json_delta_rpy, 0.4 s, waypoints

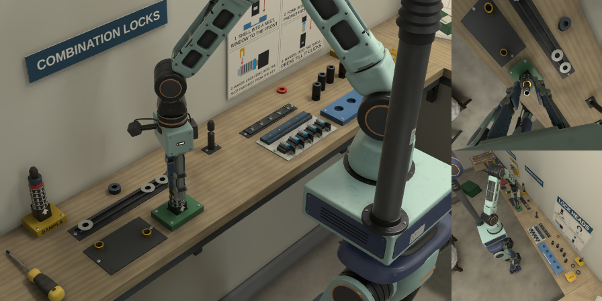R 374 270 84, 0 -1 -100, 92 -39 0, 32. Base. Camera -614 1102 1154, 56 -57 -60, -71 -71 0

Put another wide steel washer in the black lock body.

{"arm": {"position": {"x": 0.1, "y": 0.0, "z": 0.1}, "grip": 0.32}}
